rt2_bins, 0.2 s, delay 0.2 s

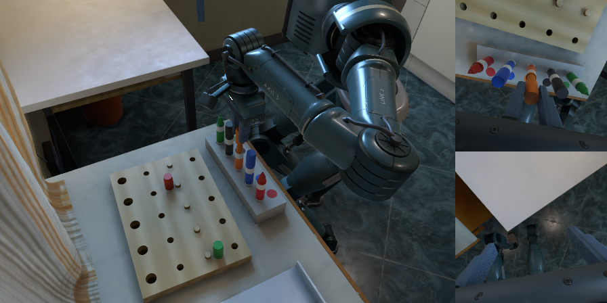R 372 -187 222, 0 0 -100, 0 -100 0, 110. L 299 277 162, 0 0 -100, 36 -93 0, 20. Base. Camera 375 849 727, -6 -67 -74, -100 7 1

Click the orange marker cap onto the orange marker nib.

0 128 128 128 128 128 128 0 128 128 120 128 128 128 231 128 128 128
